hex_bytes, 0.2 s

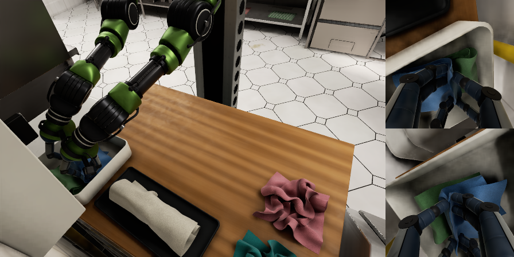R -434 555 435, -16 98 -9, 74 18 65, 3, tips 0 -10 143, 12 11 146, -12 10 145. L -369 555 372, -35 94 -2, -81 -31 -49, 4, tips 0 11 143, 12 -11 145, -12 -10 145. Base. Camera 600, -5 72 69, 100 7 0

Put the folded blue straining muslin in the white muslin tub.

7E97E37ED800800800D058007B680F80082E80080084180B80D81C7F6800800800D0B8008428118007C680F8007C980F800800800
